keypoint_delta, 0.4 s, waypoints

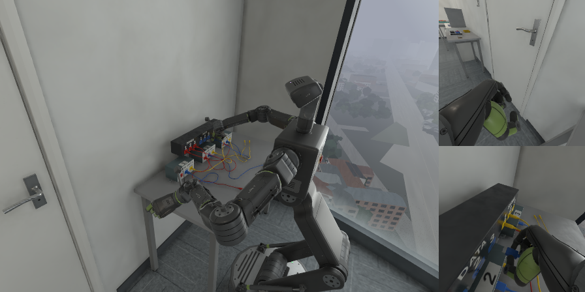R -3 726 1484, -35 91 21, 51 0 86, 5, tips 18 32 106, 18 60 108, 6 45 64, -10 43 57, -22 41 52. L -236 698 744, -41 77 50, 77 0 63, 12, tips 17 -28 106, 18 -66 108, 7 -44 74, -10 -41 66, -21 -39 60. Base. Camera 1609, 2 46 89, 100 -5 0

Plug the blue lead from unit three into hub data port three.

R487500506504500508500500498t500502499i501495498m500500499l500500500 L500500500t500500500m500500500r500500500l500500500
